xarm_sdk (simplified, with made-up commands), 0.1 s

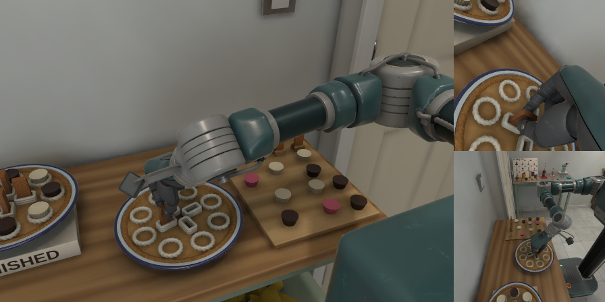R 497 128 74, 10 2 -100, 97 22 10, 0, tips 15 38 124, 16 57 125, 6 45 63, -10 43 56, -22 42 51. Base. Camera 0 232 528, 76 -33 -56, -40 -92 0
arm.set_servo_cartesian([496.6, 127.6, 74.0, 174.3, 0.2, 102.6])
arm.set_gripper_position(0)
arm.move_thumb(14.8, 38.0, 124.1)
arm.move_index(16.1, 57.3, 125.2)
arm.move_middle(6.4, 45.0, 63.1)
arm.move_ring(-10.0, 43.4, 55.8)
arm.move_little(-21.8, 41.6, 51.4)
base.move(0.0, 0.0, 0.0)

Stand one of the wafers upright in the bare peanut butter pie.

arm.set_servo_cartesian([497.3, 128.1, 73.7, 174.3, 0.2, 102.6])
arm.move_thumb(14.9, 37.7, 124.0)
arm.move_index(16.1, 59.3, 125.2)
arm.move_middle(6.4, 45.0, 62.9)
arm.move_ring(-10.3, 42.8, 55.9)
arm.move_little(-21.3, 41.1, 51.8)
